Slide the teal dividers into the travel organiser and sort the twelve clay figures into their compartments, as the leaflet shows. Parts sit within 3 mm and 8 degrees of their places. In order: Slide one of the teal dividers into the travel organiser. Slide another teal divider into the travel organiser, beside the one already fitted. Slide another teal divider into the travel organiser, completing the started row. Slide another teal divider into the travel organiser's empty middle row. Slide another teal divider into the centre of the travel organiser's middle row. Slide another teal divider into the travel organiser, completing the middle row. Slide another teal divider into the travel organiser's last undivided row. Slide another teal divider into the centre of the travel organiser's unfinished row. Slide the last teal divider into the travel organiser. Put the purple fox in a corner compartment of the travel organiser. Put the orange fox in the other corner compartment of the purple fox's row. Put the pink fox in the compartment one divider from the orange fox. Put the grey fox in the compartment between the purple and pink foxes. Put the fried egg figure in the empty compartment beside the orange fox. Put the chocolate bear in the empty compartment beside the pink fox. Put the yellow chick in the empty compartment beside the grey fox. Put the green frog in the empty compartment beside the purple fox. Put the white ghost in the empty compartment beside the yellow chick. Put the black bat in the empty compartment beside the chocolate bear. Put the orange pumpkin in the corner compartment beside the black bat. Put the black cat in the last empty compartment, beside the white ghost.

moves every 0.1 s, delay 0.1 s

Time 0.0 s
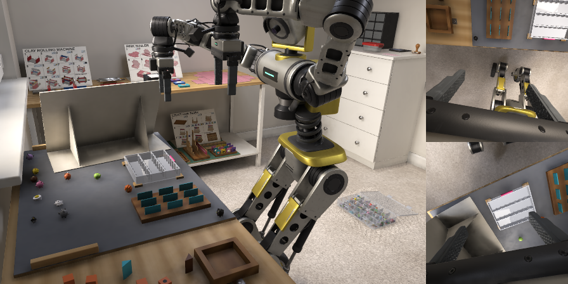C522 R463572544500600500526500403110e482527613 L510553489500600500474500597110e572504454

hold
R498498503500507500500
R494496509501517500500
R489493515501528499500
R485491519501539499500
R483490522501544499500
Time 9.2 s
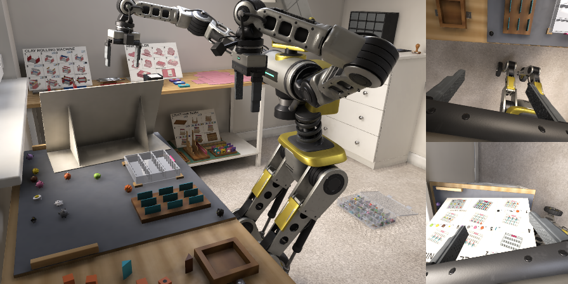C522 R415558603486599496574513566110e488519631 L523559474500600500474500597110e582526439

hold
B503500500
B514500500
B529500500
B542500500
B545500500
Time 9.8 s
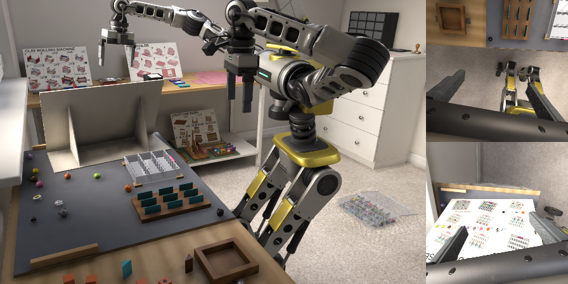C522 R404558600486599496574513566110e477519628 L512559472500600500474500597110e571526436

B539500500
B526500500
B509500499
B499500495
L502499501 B497500490
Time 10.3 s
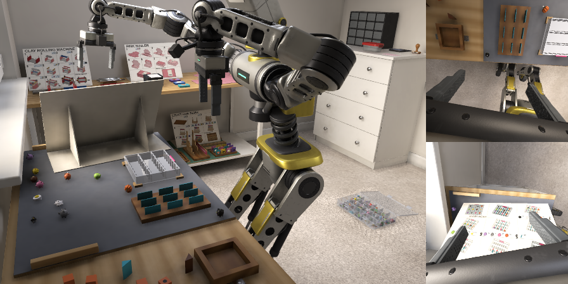C522 R392558598486599497574513566110e466519626 L500559469500600500475500597110e558526433

B499500492
hold
hold
hold
hold
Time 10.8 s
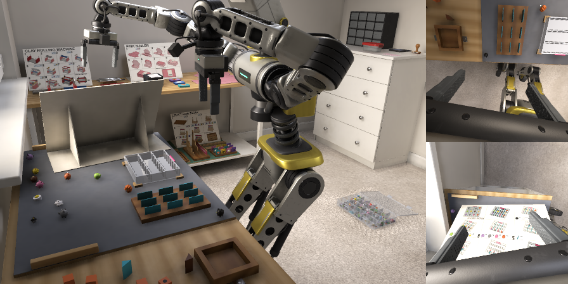C522 R393558600486599497575513565110e467519627 L499559470500600500476500597110e557526433

L494507501500499500460
L488516502500499500460e489505498
L477529503500498500460
L468540504500496500460
L464546506500495500471
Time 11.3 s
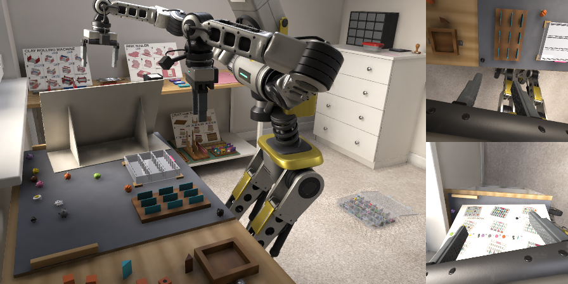C522 R393558600486599497575513565110e467519627 L489571471500600500473500596030e549527433

L462549506500495501500
L460549506500495501500
L460549506500495501500
L460550506500496501500
L461550506500496501500
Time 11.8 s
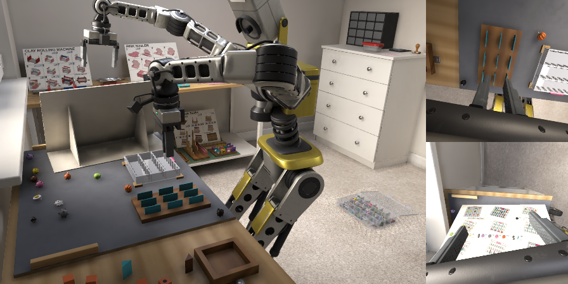C522 R393558600486599497575513565110e467519627 L468599474501600500464501593024e528530437

L463548506500495501500
L467545505500496501500
L478535502500497501500
L490523501
L497511500
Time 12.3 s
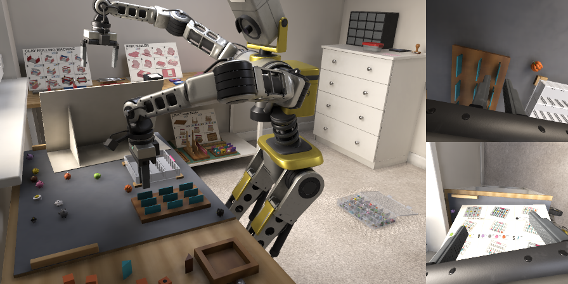C522 R393558600486599497575513565110e467519627 L454619476501600500458501591024e513538443

hold
hold
hold
L500506500
L501512499501501500500
L501514499e500512497
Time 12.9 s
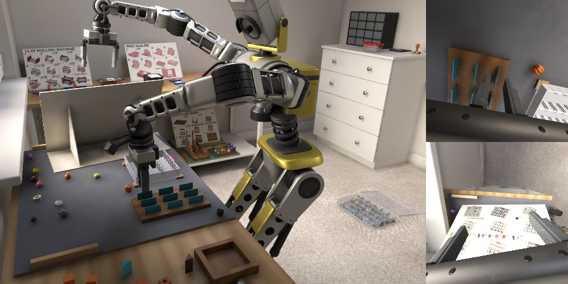C522 R393558600486599497575513565110e467519627 L454623476500600500459500591024e512540443

L500511500e500513497
L500506500
L500502500500500500476
hold
hold
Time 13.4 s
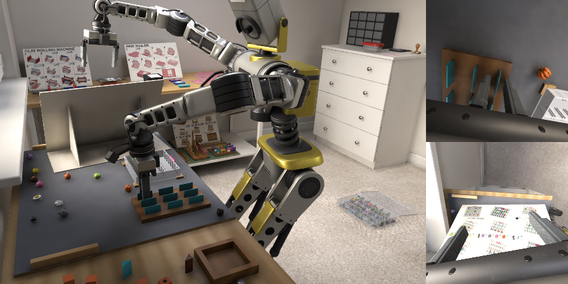C522 R393558600486599497575513565110e467519627 L454626476500600501459500591007e512544442

hold
L500499500
L500493500
L500485500
L500479500
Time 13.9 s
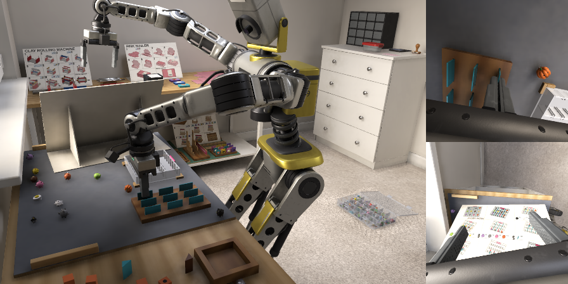C522 R393558600486599497575513565110e467519627 L454624476500600501459499591001e513543442

L499478502
L497483509
L495491519
L492496533e481493518
L489499546e473493527
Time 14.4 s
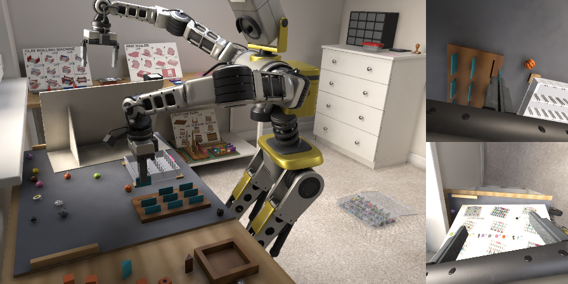C522 R393558600486599497575513565110e467519627 L452616482500600501459499591001e509539446

L486500552
L487501553500499500500
L489501545
L492502533
L495505519
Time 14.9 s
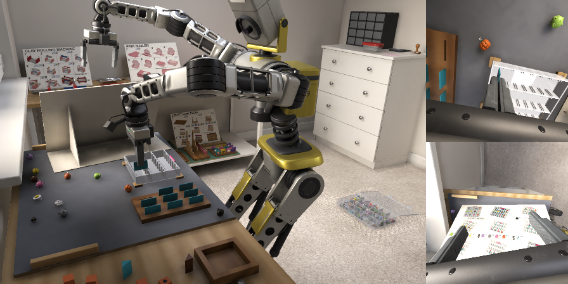C522 R393558600486599497575513565110e467519627 L445616508501600500458500591001e495539462

L498509508
L499507502
hold
hold
L500501500
L500502501
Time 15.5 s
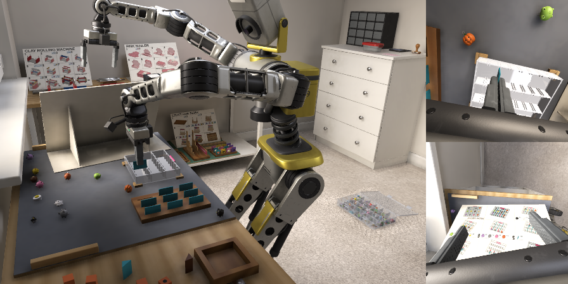C522 R393558600486599497575513565110e467519627 L444619512500600500458500591001e493541464

L500503501
L500506500e499499502
L500510500
L500512500
L500514500
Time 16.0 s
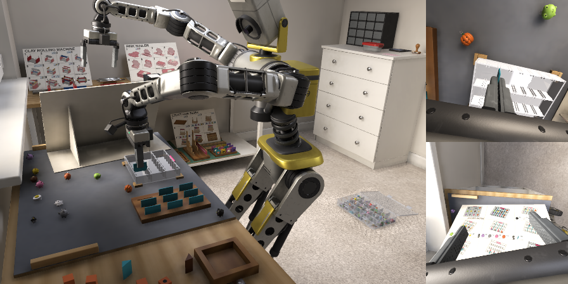C522 R393558600486599497575513565110e467519627 L444621512500600500458500591001e493541465

L500512500
L500508500
L500504500
L500502500
hold
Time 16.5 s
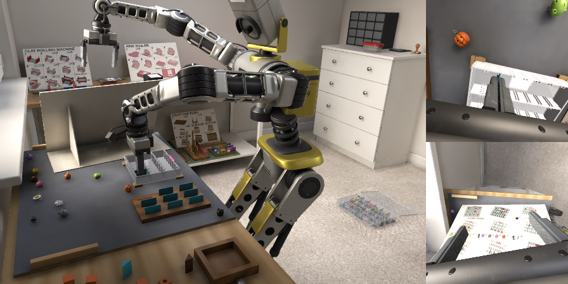C522 R393558600486599497575513565110e467519627 L444627512500600500458500591001e492544465

hold
L500501500500500500512
hold
hold
hold
L500495500
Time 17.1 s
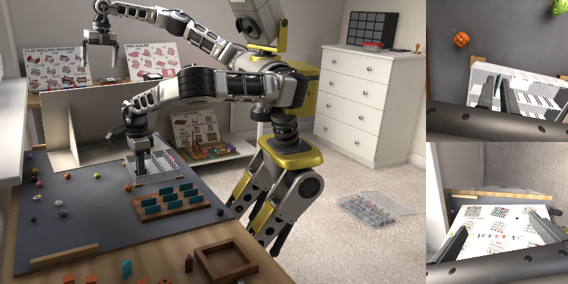C522 R393558600486599497575513565110e467519627 L444627512500600500458500591013e492545465

L500488500
L500484498
L502484494
L505488484500500500511
L508494471e515494479
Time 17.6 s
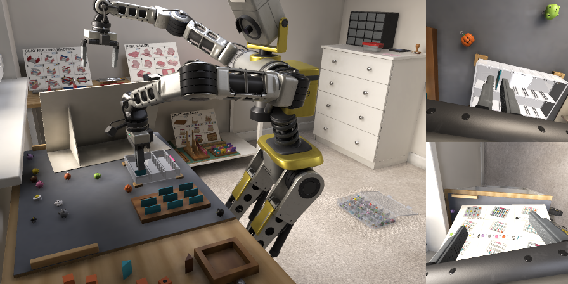C522 R393558600486599497575513565110e467519627 L445620510500600501458500591015e495541461

L512499458e521496472
L514500450e528496467
L515500447
L516500447
L515501450499500500500
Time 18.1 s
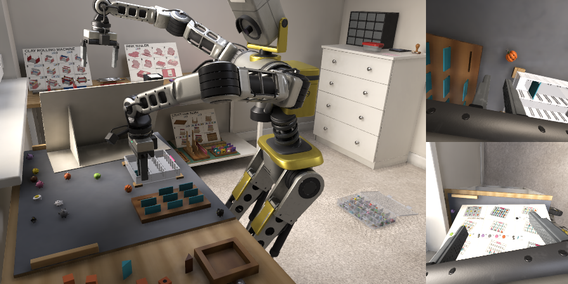C522 R393558600486599497575513565110e467519627 L452619485500600501458499591024e510540444

L513500456
L510501468e519501487
L505505482e510499494
L502505492e503501498
hold
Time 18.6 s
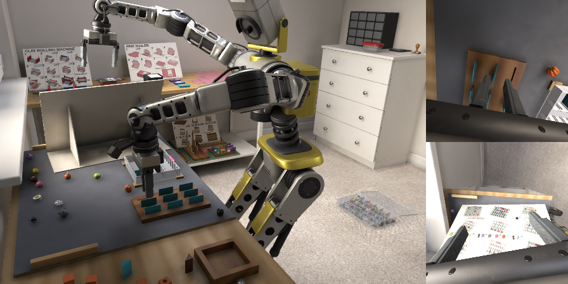C522 R393558600486599497575513565110e467519627 L458621467500600500459500591024e520541438

hold
hold
L499506500
L500512500500501500500
L500513500
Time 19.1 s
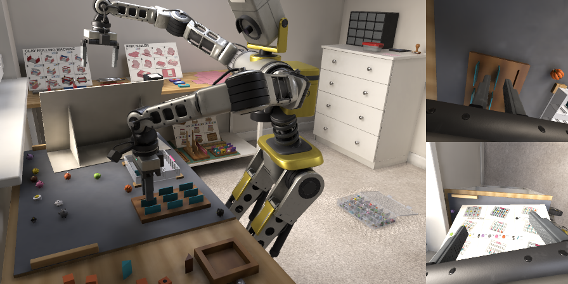C522 R393558600486599497575513565110e467519627 L458624467500600500459500591024e519543438

L500510500
L500506500
L500502500500500500476
hold
L500500500
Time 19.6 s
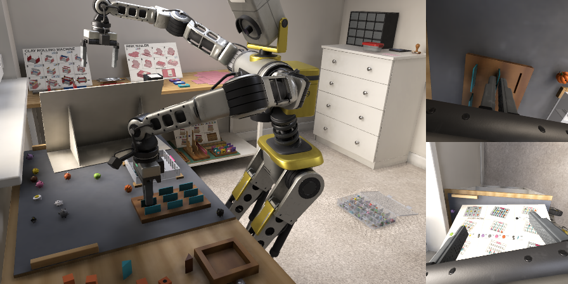C522 R393558600486599497575513565110e467519627 L458626467500600500459500591001e518544438

hold
L500499500
L500492500
L500484500
L500478501
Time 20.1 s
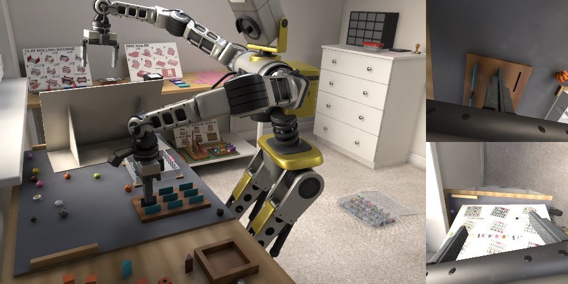C522 R393558600486599497575513565110e467519627 L458623467500600500459500591001e519543438

L499477504
L495484514
L492493526e484492512
L487498540e474492520
L483499552e466495528
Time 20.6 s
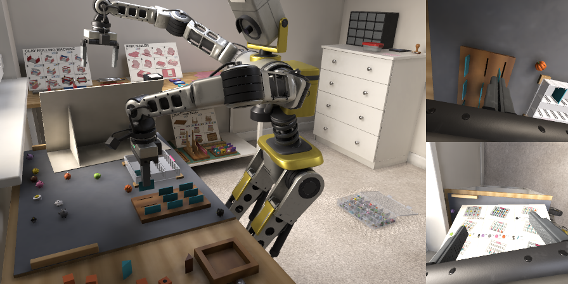C522 R393558600486599497575513565110e467519627 L454616478500600500459500591001e513538443

L481500558500499500500e464498533
L481500559e465500537
L481501559e467500541
L482500558
L485500550
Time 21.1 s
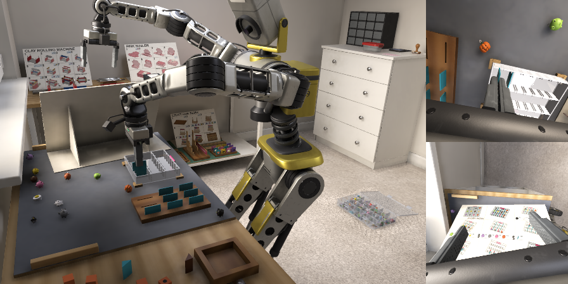C522 R393558600486599497575513565110e467519627 L443616510500600499459501591001e494538464

L488501538
L492506522
L496509510
L499507503
hold
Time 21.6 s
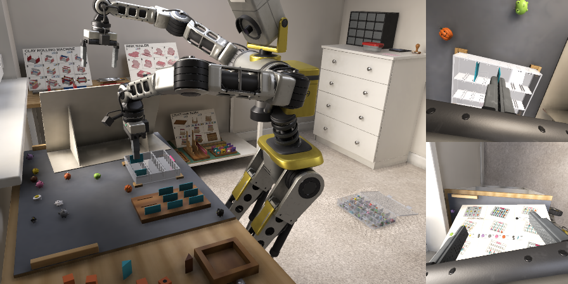C522 R393558600486599497575513565110e467519627 L440618522500600500459500591001e488541473

hold
hold
L500500499
L500501499
L500503499
L500506499
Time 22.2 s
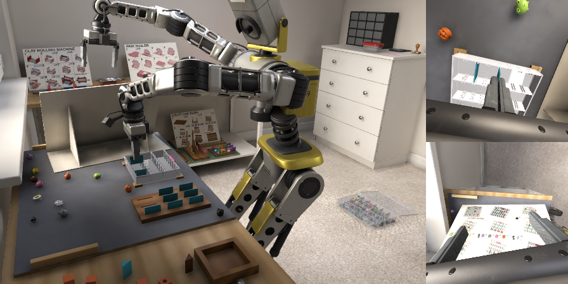C522 R393558600486599497575513565110e467519627 L440619522500600500459500591001e488542473

L500510500
L500513500e498504503
L500514500
L500512500
L500508500
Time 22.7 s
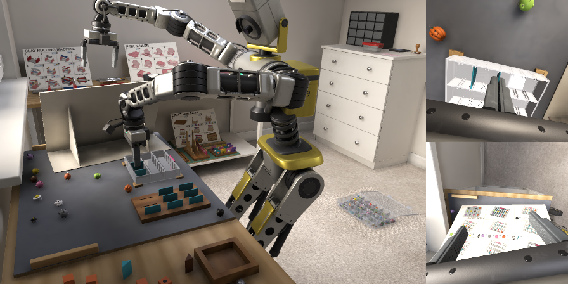C522 R393558600486599497575513565110e467519627 L440626522500600500459500591001e487545474

L500504500
hold
hold
hold
L500500500500500500512
hold
